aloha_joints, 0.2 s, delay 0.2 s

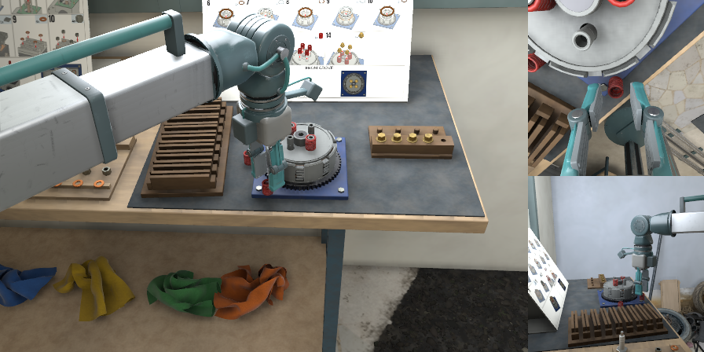R joints 40 86 122 123 0 -86 5, 587 -455 51, 0 0 -100, -71 -70 0, 31. Torso joints 640. Base. Camera -12 -528 581, 74 10 -66, 9 -99 -5
[0.703, 1.501, 0.122, 0.123, 0.001, -1.498, 0.088, 0.32, 0.640, 0.000, 0.000, 0.000]

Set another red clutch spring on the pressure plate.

[0.704, 1.475, 0.123, 0.124, 0.001, -1.473, 0.090, 0.32, 0.640, 0.000, 0.000, 0.000]
